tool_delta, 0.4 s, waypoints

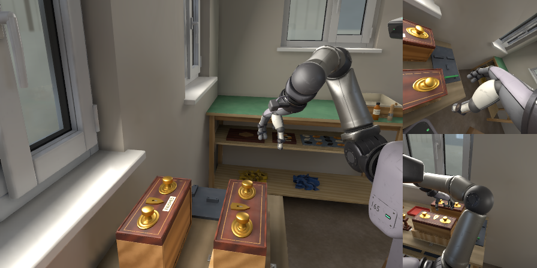R 183 284 745, 0 100 0, -38 0 93, 65, tips 12 0 104, 20 78 105, 5 78 105, -8 34 55. Base. Camera 603, 0 34 94, 100 0 0

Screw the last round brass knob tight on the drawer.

done
